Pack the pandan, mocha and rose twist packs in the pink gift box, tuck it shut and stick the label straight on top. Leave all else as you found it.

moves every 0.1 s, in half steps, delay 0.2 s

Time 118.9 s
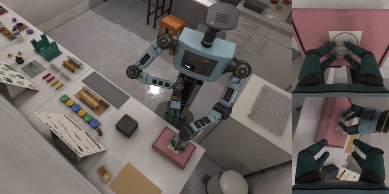C558 R561769376492567426492425434060t519462631i519538631m481538631r481462631e496734447 L571789342498600497419500558025t519521631i519480631m481480631r481520631e636745385

L604430518478500518500t500504500m500494500
L624434521474500519500r500501500
L634438521470500519500t500499500
L630440523470502519500
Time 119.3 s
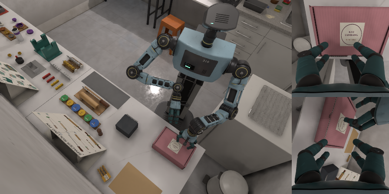C558 R561769376492567426492425434060t519462631i519538631m481538631r481462631e496734447 L582778344490599488419499558060t519539631i519463631m481461631r481539631e648748386

L592456518478502514500
L550474511
hold
L504496502
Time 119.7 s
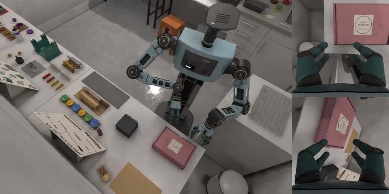C558 R562769376492567426492425434060t519462631i519538631m481538631r481462631e496734447 L601769346480594473419500559060t519538631i519462631m481462631r481538631e671748396

hold
hold
hold
hold
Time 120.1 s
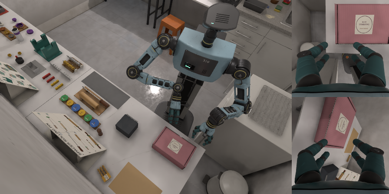C558 R561769376492567426492425434060t519462631i519538631m481538631r481462631e496734447 L602769346480594472419500559060t519538631i519462631m481462631r481538631e673748397

hold
hold
hold
hold
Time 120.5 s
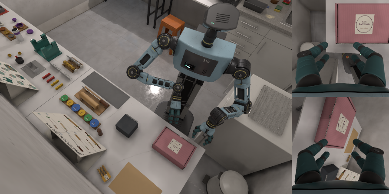C558 R562769376492567426492425434060t519462631i519538631m481538631r481462631e496734447 L602769347480594472419500559060t519538631i519462631m481462631r481538631e674748397

hold
hold
hold
hold
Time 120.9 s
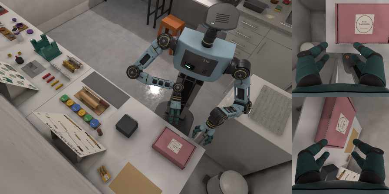C558 R562769376492567426492425434060t519462631i519538631m481538631r481462631e496734447 L602769347480594472419500559060t519538631i519462631m481462631r481538631e673748397

hold
hold
hold
hold
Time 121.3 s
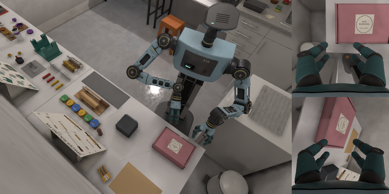C558 R562769376492567426492425434060t519462631i519538631m481538631r481462631e496734447 L602769347480594472419500559060t519538631i519462631m481462631r481538631e674748397

done
